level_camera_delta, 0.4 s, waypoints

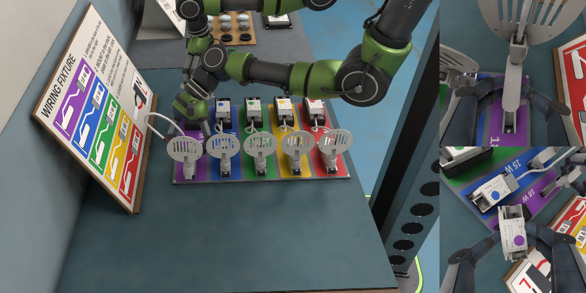R -84 664 964, -10 87 -48, -45 -47 -76, 34, tips 0 -25 144, 12 26 146, -12 26 146. L -98 694 710, -5 82 -57, -100 -5 1, 19, tips 0 17 145, 12 -19 146, -12 -19 146. Base. Camera 764, -2 69 73, 100 3 0

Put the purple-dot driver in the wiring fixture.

R469508468497572480485t500529487i500474491m500474491 L500500500500500500485t500473487i500525489m500525488
